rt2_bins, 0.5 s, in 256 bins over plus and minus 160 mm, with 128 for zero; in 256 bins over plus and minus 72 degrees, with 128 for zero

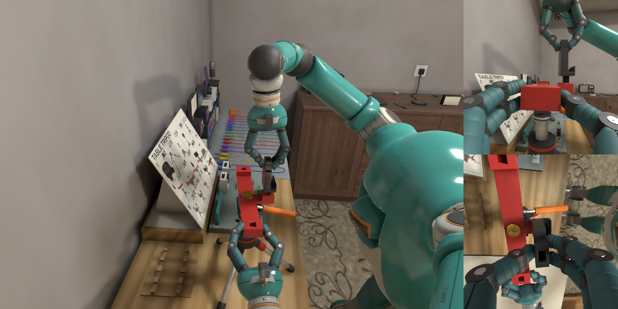R 412 -4 381, -9 0 -100, -99 -12 9, 9, tips 0 -13 144, 12 13 146, -12 13 146. L 441 127 277, 16 -93 34, -98 -18 -3, 35, tips 0 27 145, 12 -26 146, -12 -25 146. Base. Camera 453 655 747, 6 -88 -47, -100 -8 1

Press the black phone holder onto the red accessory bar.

0 128 128 121 128 128 128 255 128 128 128 128 128 128 128 127 128 128 128 128 128 128 128 213 128 128 128 128 128 128 128 128 128 128 128 128
